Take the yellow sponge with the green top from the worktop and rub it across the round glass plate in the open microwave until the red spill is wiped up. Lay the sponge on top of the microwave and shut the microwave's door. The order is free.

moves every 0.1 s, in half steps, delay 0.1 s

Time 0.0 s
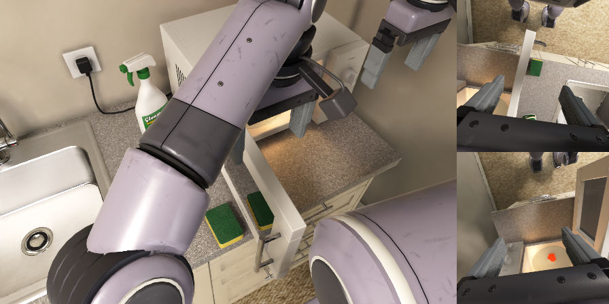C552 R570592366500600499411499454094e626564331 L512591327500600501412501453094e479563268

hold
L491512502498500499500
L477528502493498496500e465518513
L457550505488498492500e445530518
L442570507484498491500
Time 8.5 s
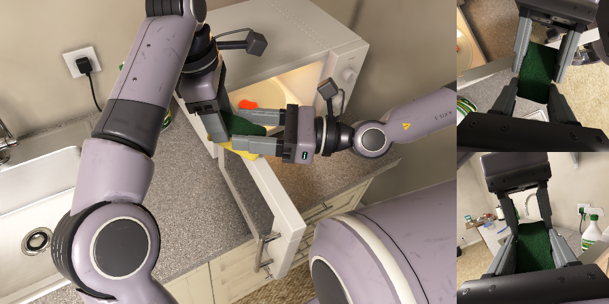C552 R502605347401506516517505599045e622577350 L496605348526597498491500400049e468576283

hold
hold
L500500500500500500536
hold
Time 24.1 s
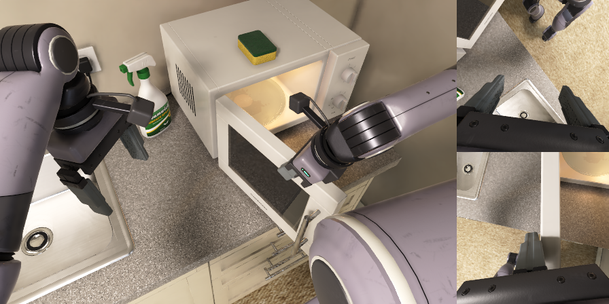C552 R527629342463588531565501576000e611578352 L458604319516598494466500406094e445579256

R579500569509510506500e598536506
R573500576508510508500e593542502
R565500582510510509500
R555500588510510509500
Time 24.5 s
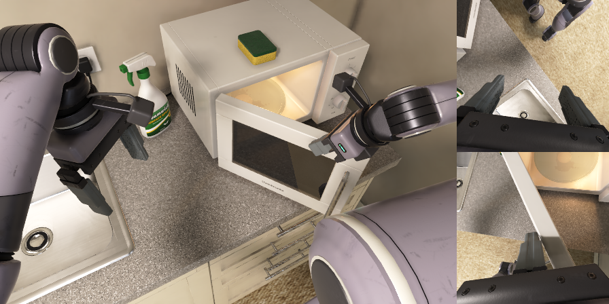C552 R544629358460583539570501571000e632586354 L458604319516598494466500406094e445579256

R546500591511510507500
R537498591511510507500
R528498586510508509500
R521500584510508509500
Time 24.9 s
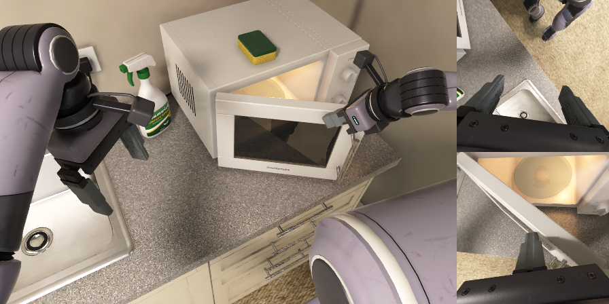C552 R553629377458577548575500566000e645597354 L458604319516598494466500406094e445579256

R512500584512508509500e515518498
R505500586512508509500
R499498587514506510500
R494500581516506511500
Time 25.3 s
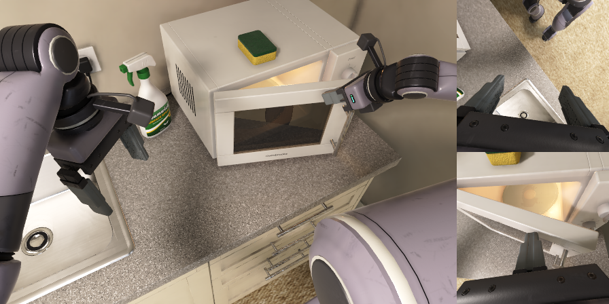C552 R555629395456570556579500562000e649602354 L458604319516598494466500406094e445579256

R492500575517506513500
R488500567519506514500
R488500559521506514500
R486498544514504510500
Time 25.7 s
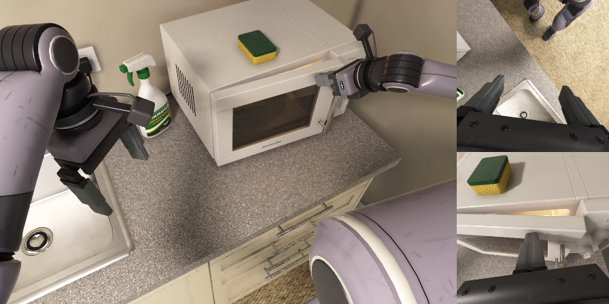C552 R553629411453558566581500558000e648605356 L458604319516598494466500406094e445579256

R487498534507502506500e486496506
R485498533
R484498537
R486498529
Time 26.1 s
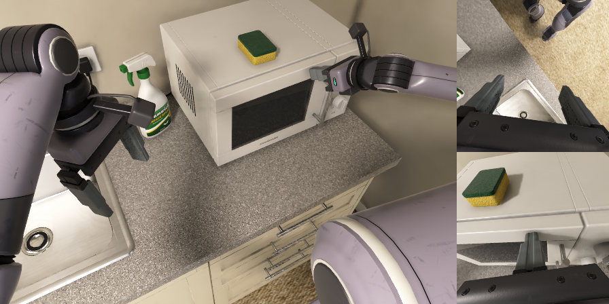C552 R551629416452554569582500557000e645606358 L459604318516599495466500406094e445579256

hold
hold
R492496514502500501514
R499492498504500501540
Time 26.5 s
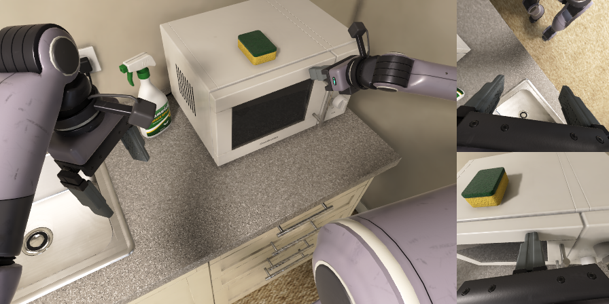C552 R551629416452554569582500557000e645605358 L459603318516599495466501406094e445579256

R508486469503500503540
R519480437501498502540
R527480422500498500540
R526484426501500498540
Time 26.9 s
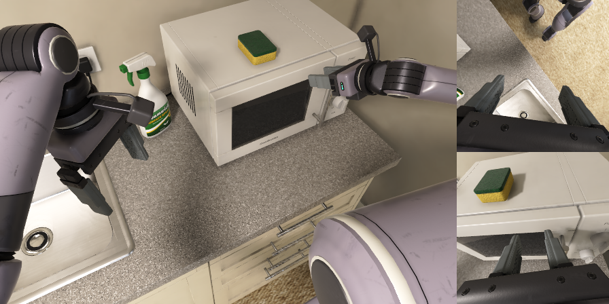C552 R554626408451553570582500557054e649606356 L458604318516598494466500406094e445579257

R518490441500500500539
R514492458500500500500
R508496477
hold
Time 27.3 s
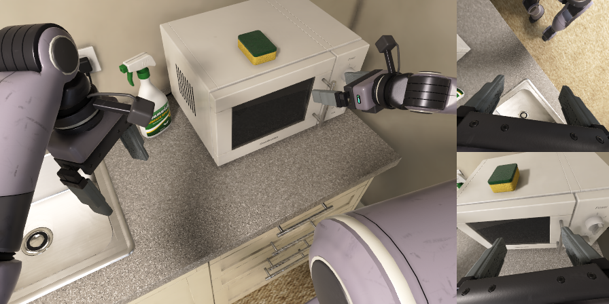C552 R558624397452553570582500557094e654607352 L458604319516598494466500406094e445579256

hold
hold
hold
hold
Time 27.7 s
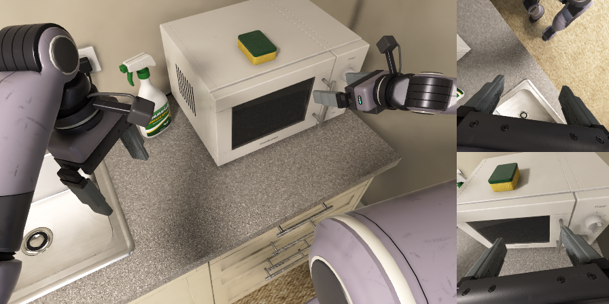C552 R558624396452553570582500557094e654607352 L458604319516598494466500406094e445579256

hold
hold
hold
hold
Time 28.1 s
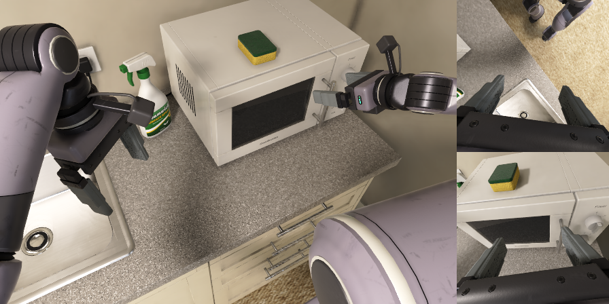C552 R558624396452553570582500557094e654607352 L458604319516598494466500406094e445579256

hold
hold
hold
hold
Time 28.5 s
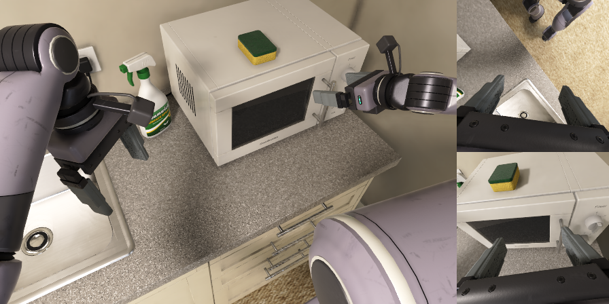C552 R558624396452553570582500557094e654607352 L458604319516598494466500406094e445579256

hold
hold
hold
hold
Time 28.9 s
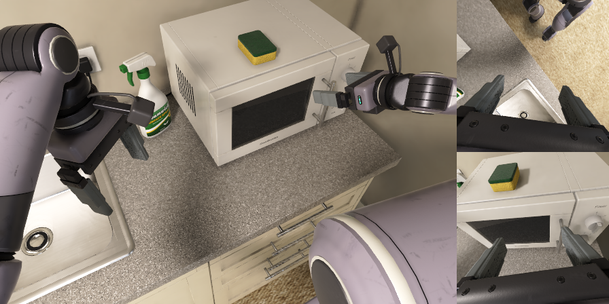C552 R558624396452553570582500557094e654607352 L458604319516598494466500406094e445579256

done
